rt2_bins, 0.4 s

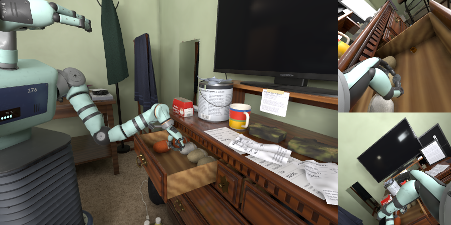R 505 -78 562, -32 94 -10, 95 32 2, 81, tips 13 -10 103, 18 89 104, 3 90 105. L 628 325 77, 1 0 -100, -98 21 -1, 9, tips 15 -23 91, 15 -54 92, 5 -37 53. Camera 848 -377 486, -33 90 -29, 94 34 -1

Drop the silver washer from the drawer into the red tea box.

0 128 128 128 128 128 128 0 128 128 128 128 128 128 128 128 128 117 132 203 169 116 110 255 128 128 128 128 128 128 128 128 128
